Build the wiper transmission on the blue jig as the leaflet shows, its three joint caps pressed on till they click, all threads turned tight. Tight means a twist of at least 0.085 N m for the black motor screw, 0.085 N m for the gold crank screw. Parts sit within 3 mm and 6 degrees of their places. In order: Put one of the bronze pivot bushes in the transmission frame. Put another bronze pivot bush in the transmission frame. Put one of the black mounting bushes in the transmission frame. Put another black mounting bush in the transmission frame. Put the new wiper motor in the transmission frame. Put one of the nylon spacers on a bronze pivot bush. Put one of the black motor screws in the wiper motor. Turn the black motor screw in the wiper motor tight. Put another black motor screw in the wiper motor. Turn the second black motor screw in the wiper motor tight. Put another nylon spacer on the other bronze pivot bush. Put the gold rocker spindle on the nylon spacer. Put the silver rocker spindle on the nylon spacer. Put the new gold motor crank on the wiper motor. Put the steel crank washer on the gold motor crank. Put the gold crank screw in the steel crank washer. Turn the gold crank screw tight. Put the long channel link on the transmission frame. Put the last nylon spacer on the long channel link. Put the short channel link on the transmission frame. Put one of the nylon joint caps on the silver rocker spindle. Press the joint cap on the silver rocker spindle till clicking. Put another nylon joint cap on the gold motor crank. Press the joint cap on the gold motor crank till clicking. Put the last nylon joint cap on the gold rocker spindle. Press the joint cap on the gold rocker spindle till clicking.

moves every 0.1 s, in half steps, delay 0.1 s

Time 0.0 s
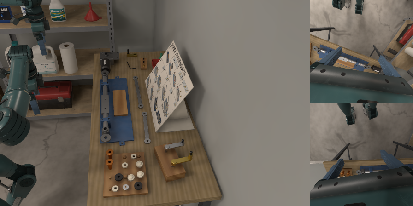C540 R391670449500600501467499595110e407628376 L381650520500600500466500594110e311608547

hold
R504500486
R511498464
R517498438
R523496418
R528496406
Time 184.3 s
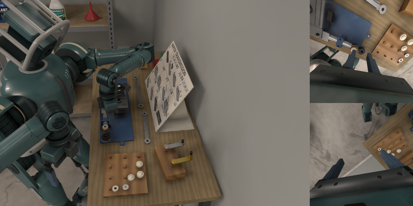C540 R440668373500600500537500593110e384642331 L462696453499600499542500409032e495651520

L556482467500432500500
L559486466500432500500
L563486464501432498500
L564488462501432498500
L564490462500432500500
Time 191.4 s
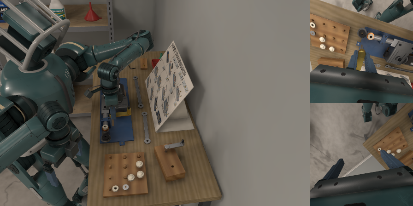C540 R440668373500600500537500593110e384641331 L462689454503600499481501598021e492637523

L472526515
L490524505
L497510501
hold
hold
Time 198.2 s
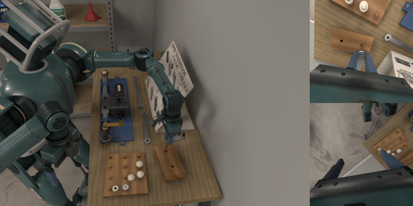C540 R440668373500600500537500593110e384642331 L522703434500600500470500595021e495649505

L433460548501528498500
L419468558500530500500
L415474560500532500500
L420474556500532500500
L426474551502528501500
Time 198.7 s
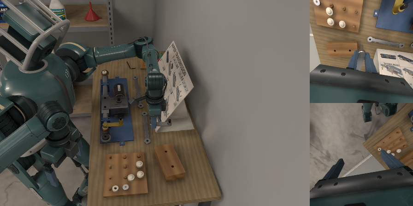C540 R440668373500600500537500593110e384642331 L504692446501600499496501600021e494643521

L442478540502522501500
L460484527500514500500e491486525
L479492515500508500500
hold
hold
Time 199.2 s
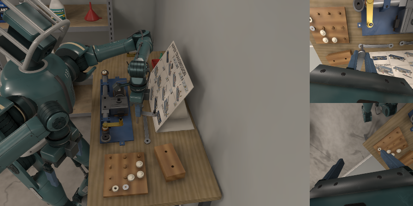C540 R440668373500600500537500593110e384641331 L491687456502600499514501599021e492641531

hold
B499501502
B497505506
B494510513
B491515520
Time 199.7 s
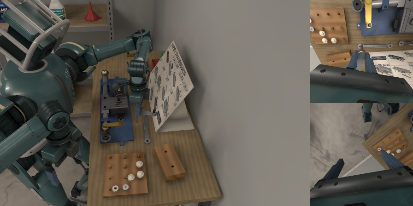C540 R441668374500600500537500593110e385642332 L490687457501600499513501599021e491641532

B489520527
B487524532
B484528537
B482530541
B480533545
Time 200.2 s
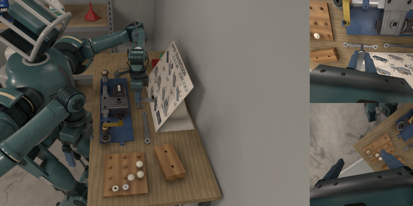C540 R448668393500600500527500596110e397642346 L489687481501600499503501600021e481641556

L500498500 B479534547
B479535549
B479535549
B479535548
B480534546
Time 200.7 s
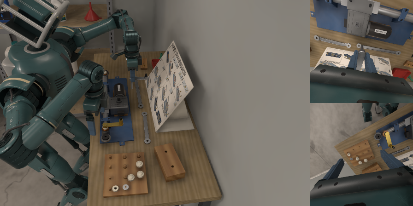C540 R455668427500600500509500600110e413641371 L479687521501600499485501599021e459641593

B481532544
B483529540
B485526536
B487523531
B489518524
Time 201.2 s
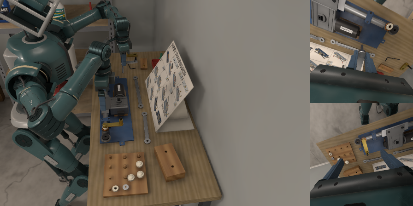C540 R456668455500600500494500600110e424641396 L467687552502600499470501596021e433641622

B492513518
L499500497502500501500 B496508511
L501500498
hold
hold
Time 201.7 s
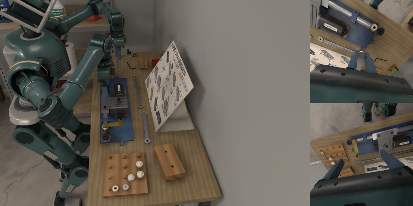C540 R455668469500600500487500599110e427641406 L459687566501600500464501593021e423641632

hold
hold
hold
hold
L480504502500506500500
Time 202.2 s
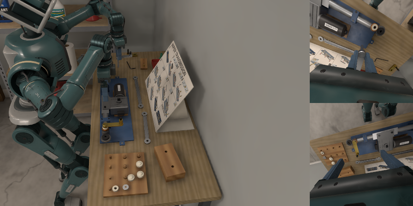C540 R456668469500600500487500599110e427642405 L459687566501600500464500593021e423641632

L456508506500512500500
L436510508501518498500
L426510508499520497500
L432510507498520499500
L445514506500516500500
